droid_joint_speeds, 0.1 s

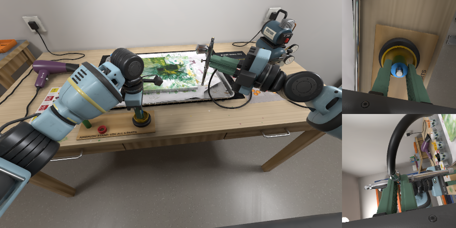R joints 80 61 -49 116 110 -12 -124, 580 -169 1026, 60 80 2, 0 2 -100, 8. L joints 98 12 -59 73 59 -106 139, 594 79 817, 0 0 -100, -100 3 0, 24. Torso joints 344. Base. Head -6 49. Camera 212 -7 1241, 65 -6 -76, -10 -100 0

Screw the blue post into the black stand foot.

[0.01, 0.00, -0.01, 0.00, -0.01, 0.00, 0.01, 1.00, 0.12, 0.08, -0.23, 0.05, 0.21, 0.12, -1.93, 1.00, 0.000, 0.000, 0.000, 0.00, 0.00, 0.00]
